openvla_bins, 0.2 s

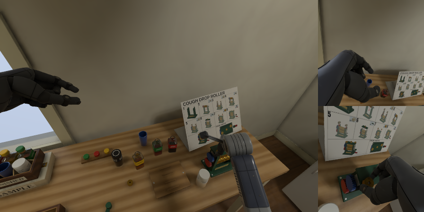R 277 213 662, 0 79 62, 44 -55 70, 6, tips 27 35 122, 15 67 123, 6 45 63, -10 43 56, -22 41 51. L -191 -26 322, 72 21 66, 47 55 -69, 19, tips 15 -23 124, 15 -70 126, 6 -44 74, -10 -40 66, -21 -39 59. Base. Camera 753, 0 -78 -63

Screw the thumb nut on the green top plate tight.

128 128 128 128 128 128 0 128 128 128 128 128 128 128 128 128 128 128 128 128 128 128 128 128 128 128 128 128 49 128 128 128 128 128 128 128 128 128 128 128 128 128 128 128 128 128 128
